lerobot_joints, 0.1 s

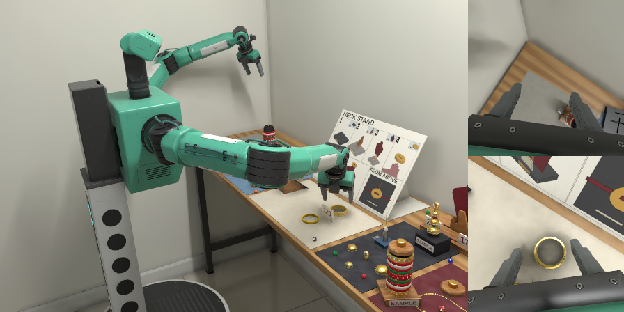R joints 102 73 -116 104 -84 50 -14, 590 -399 53, 31 29 -91, 67 -74 -1, 75. L joints 117 51 -100 76 -94 88 46, 724 444 351, 39 16 -91, 39 -92 0, 75. Torso joints 563. Base. Camera -236 -1471 732, 36 86 -36, 91 -42 -7
{"right_j1.pos": 102.0, "right_j2.pos": 72.5, "right_j3.pos": -116.2, "right_j4.pos": 104.4, "right_j5.pos": -83.6, "right_j6.pos": 50.4, "right_j7.pos": -14.4, "right_grip.pos": 69, "left_j1.pos": 117.4, "left_j2.pos": 50.8, "left_j3.pos": -100.0, "left_j4.pos": 76.0, "left_j5.pos": -94.3, "left_j6.pos": 87.9, "left_j7.pos": 46.2, "left_grip.pos": 69, "t1.pos": 562.6, "forward.pos": 0.0, "left.pos": 0.0, "turn_left.pos": 0.0}

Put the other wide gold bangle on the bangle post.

{"right_j1.pos": 101.8, "right_j2.pos": 72.5, "right_j3.pos": -116.3, "right_j4.pos": 104.4, "right_j5.pos": -83.7, "right_j6.pos": 50.1, "right_j7.pos": -14.4, "right_grip.pos": 69, "left_j1.pos": 117.4, "left_j2.pos": 50.8, "left_j3.pos": -100.0, "left_j4.pos": 76.0, "left_j5.pos": -94.3, "left_j6.pos": 87.9, "left_j7.pos": 46.2, "left_grip.pos": 69, "t1.pos": 562.5, "forward.pos": 0.1, "left.pos": 0.1, "turn_left.pos": 0.0}
